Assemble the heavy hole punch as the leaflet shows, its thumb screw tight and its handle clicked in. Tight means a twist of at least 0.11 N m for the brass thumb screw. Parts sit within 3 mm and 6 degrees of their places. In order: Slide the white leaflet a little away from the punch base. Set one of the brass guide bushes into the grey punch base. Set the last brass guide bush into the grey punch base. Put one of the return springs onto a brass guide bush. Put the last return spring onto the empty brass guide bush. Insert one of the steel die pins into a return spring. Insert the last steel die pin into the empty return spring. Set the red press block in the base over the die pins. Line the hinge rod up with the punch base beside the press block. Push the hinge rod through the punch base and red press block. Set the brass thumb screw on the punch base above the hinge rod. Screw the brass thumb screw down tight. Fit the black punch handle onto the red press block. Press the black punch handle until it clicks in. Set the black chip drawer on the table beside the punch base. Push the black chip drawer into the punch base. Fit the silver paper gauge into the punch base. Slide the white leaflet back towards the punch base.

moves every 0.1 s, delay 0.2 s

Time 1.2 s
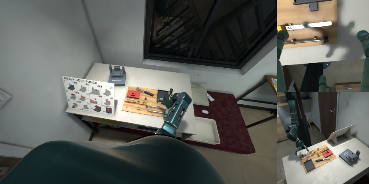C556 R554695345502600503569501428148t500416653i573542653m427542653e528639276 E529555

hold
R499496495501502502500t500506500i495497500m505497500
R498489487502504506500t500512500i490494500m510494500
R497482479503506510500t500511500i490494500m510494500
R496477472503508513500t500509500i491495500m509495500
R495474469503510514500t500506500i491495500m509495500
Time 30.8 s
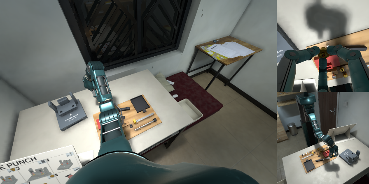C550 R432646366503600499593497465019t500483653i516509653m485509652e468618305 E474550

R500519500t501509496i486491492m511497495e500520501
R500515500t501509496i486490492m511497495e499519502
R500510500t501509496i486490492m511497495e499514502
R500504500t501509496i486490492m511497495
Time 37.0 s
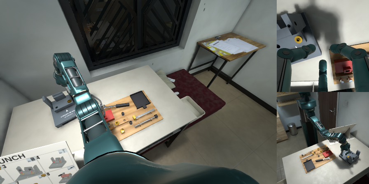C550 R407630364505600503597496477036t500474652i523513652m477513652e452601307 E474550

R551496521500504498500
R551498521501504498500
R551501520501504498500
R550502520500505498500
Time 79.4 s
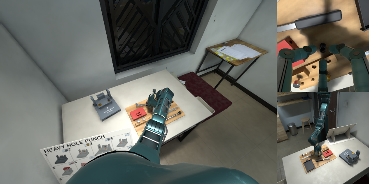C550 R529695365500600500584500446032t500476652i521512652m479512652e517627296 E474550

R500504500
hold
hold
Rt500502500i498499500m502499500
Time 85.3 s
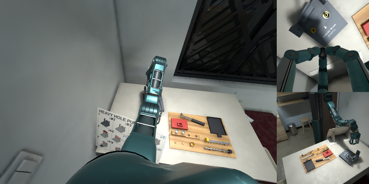C550 R525647384503600494520493402013t500485652i513507652m487507652e511612311 E474550

Ri492493495m507494496
Ri492493495m507494496
Ri492493495m507494496
Ri492493495m507494496
R499505501500501500500i492493495m507494496
R498517504501503500500i492493495m507493496
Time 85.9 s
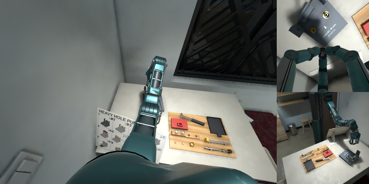C550 R525647384503600494520493402013t500485652i512507652m487507652e511612311 E474550

R497530507502504501500i492493495m507493496
R495540509503506501500i492493495m507493496
R495545510503507501500i492493495m507493496
R495547510503507500500i492493495m507493495
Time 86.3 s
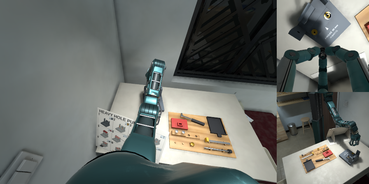C550 R524656386501600495516495401013t500485652i512507652m487507652e510615309 E474550

R495541510503506500500i492493495m507493495
R496533508503505500500i492493495m507493495
R498521505i492493495m507493496
R499510502501502500500i492493495m507493496
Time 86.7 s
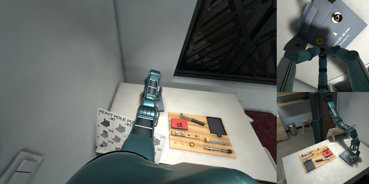C550 R522674391500600498506498400013t500485652i512507652m487507651e508615309 E474550

Ri492493495m507493496
R500500500501500500500i492493495m507493496
Ri493493495m507493496
Ri493493495m507493496
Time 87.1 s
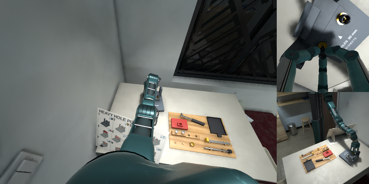C550 R521678392500600500504500400013t500485652i512507652m487508652e508615310 E474550

R500502500t500507497i493493495m507493496
R500506500i493493495m507493496
R501509500500500501500i493493496m507493496
R501510500i493493496m507493496
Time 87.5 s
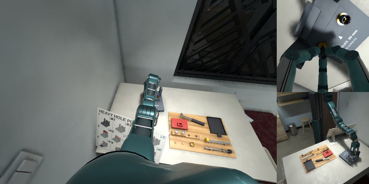C550 R521679392500600500504500400013t500485652i512507652m487508652e508615310 E474550

R500508500i493493496m507493496
Ri492493495m507493496
Ri492493495m507493496
Ri492493495m507493496
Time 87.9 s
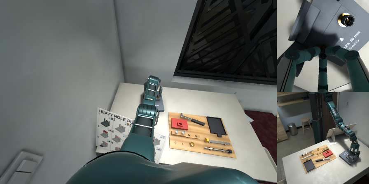C550 R521682391499600500504500400013t500485652i513507652m487508652e508614310 E474550

R500500500i492493496m507493496
Ri493493496m507493496
Ri493493496m507493496
Rt500504499i496496498m504496498
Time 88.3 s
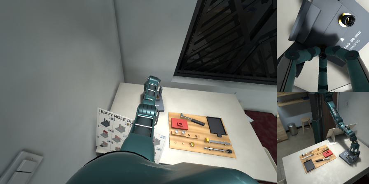C550 R521682392500600500504500400013t500485652i513507652m487508652e509614310 E474550

Rt500501500i499500500m500499500
Rt500499500i501500500m499500500
Rt500498500i501501500m499501500
R500499500t500498499i502501499m498501499
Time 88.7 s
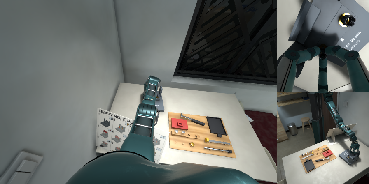C550 R521682392499600500504500400015t500484652i513508653m486508652e508614310 E474550

Rt500497499i502501499m498501499
R500494499t500493500i507504500m494504500
R500484499
R508477498499501499500t500495501m495503501
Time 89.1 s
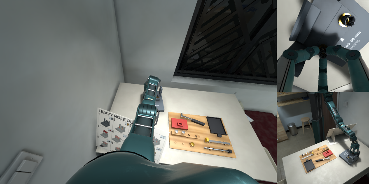C550 R521682392499600500504500400020t500481651i515509652m484509651e508615310 E474550

R523476495498502497500
R536478492497503494500
R543479489496504493500i501501500
R546481485495506493500
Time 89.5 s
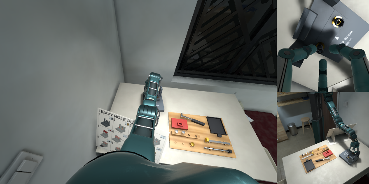C550 R528673390503600499502499400032t500475652i521512652m479512652e511615309 E474550

R546484482495507493500
R546487480495508494500
R546489478495508494500
R545490476496508495500
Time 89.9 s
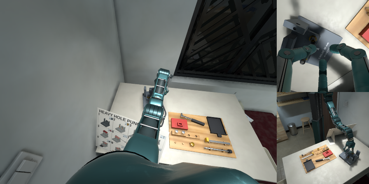C550 R547665383512599491493492401033t500475652i522513652m479512652e518613308 E474550

R545490475496508496500
R544490474497508496500
R543489473497508496500
R543489471497508497500
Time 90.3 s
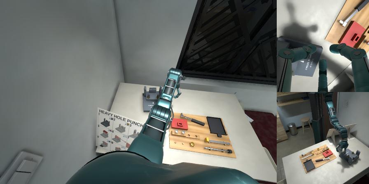C550 R567661373517597484480487403033t500475652i522513652m479512652e526612305 E474550

R541487471498508498500
R540486470499508498500
R539487469499507498500
R535488472499506498500
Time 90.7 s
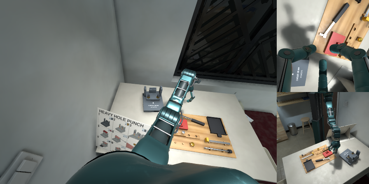C550 R585656360518596479468486406033t500475652i522513652m479512652e534612301 E474550

R527490478499505499500
R518493486499504499500
R508497493
R502499498
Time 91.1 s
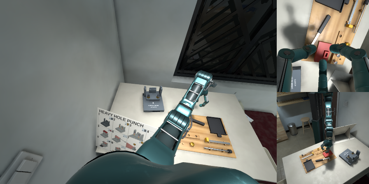C550 R598651349518596477460485409033t500475652i522513652m479512652e540610298 E474550

hold
hold
B499500502
B496500509
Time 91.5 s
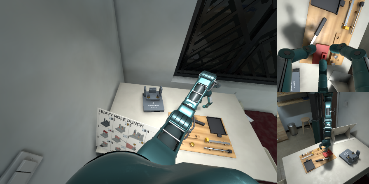C550 R599651348518595476459485410033t500475652i522513652m479512652e541610297 E474550

B491500520
R499500500 B486500531
B482499542
R499499499 B478499552
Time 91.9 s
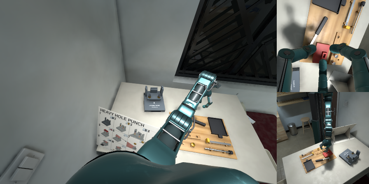C550 R599651348518595476459485410033t500475652i522513652m479512652e540610296 E474550

B473499560
B470498566
R500500500 B468498573
B466498577
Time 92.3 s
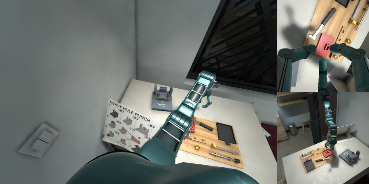C550 R599651348519595476459485410033t500475652i522513652m479512652e539610297 E474550

B464497579
B464497582
B464497581
B465497577
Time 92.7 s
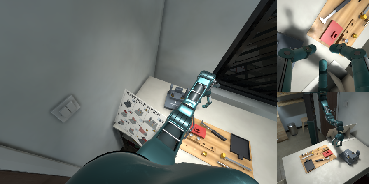C550 R599651349518595476459485410033t500475652i522513652m479512652e539610297 E474550

B466498574
B469498569
B471498564
B475498557
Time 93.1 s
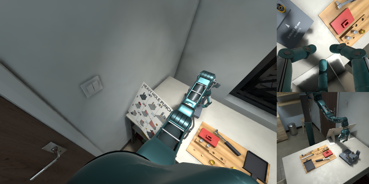C550 R599651349519595476459485410033t500475652i522513652m479512652e539610297 E474550

R500500500 B479499546
B483499537
B488499527
R501501500 B493499517
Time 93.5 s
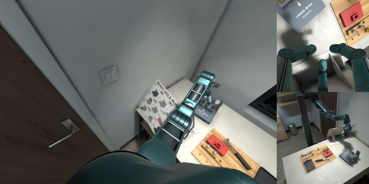C550 R599651349519595476459485410033t500475652i522513652m479512652e540610297 E474550

R501500500 B497499505
B500499495
B501499486
B500499477
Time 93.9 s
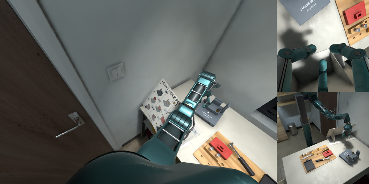C550 R599651348518595476459485410033t500475652i522513652m479512652e541610297 E474550

R501500499 B500499468
B500499459
B500499452
R501500500 B500499445
